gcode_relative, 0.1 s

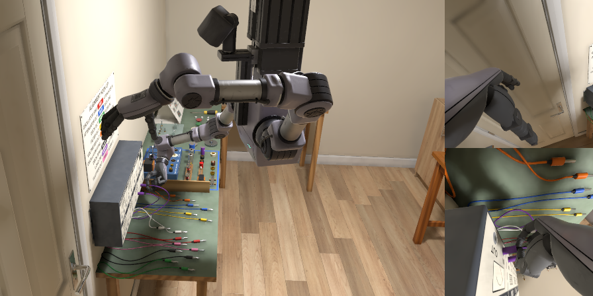R 421 -438 939, 75 65 -7, -37 33 -87, 0, tips 14 42 106, 22 56 111, 5 45 62, -12 43 56, -28 40 51. L 500 368 1619, 13 -18 -98, -98 15 -15, 96, tips 15 12 123, 26 -105 124, 5 -106 125, -16 -106 122, -40 -102 103. Base. Camera 527 1376 2103, -23 -86 -47, -97 23 4

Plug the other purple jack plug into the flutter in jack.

T1 G91 G1 X-2.5 Y-0.2 Z-1.7
